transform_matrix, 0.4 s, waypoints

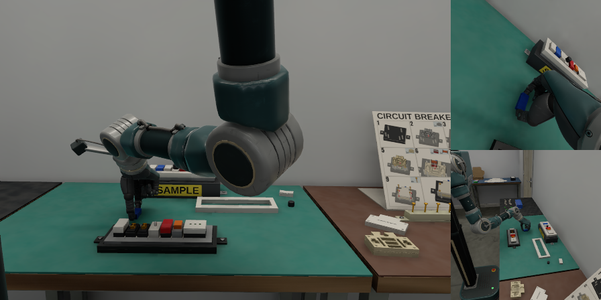R 492 28 15, 0 1 -100, 100 -1 0, 21, tips 15 21 124, 15 71 125, 7 44 69, -10 40 61, -21 39 55. Base. Camera -224 -176 309, 98 -1 -19, -1 -100 2
matrix: 0.014 1.000 -0.002 0.492 1.000 -0.014 0.009 0.028 0.008 -0.002 -1.000 0.015; gripper: 0.021; thumb: 0.015 0.021 0.124; index: 0.015 0.071 0.125; middle: 0.007 0.044 0.069; ring: -0.010 0.040 0.061; little: -0.021 0.039 0.055
base: 0.000 0.000 0.000

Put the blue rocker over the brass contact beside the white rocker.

matrix: 0.014 1.000 -0.002 0.490 1.000 -0.014 0.009 0.027 0.009 -0.002 -1.000 0.021; gripper: 0.006; thumb: 0.016 0.033 0.122; index: 0.016 0.059 0.123; middle: 0.007 0.044 0.064; ring: -0.009 0.041 0.057; little: -0.021 0.040 0.052
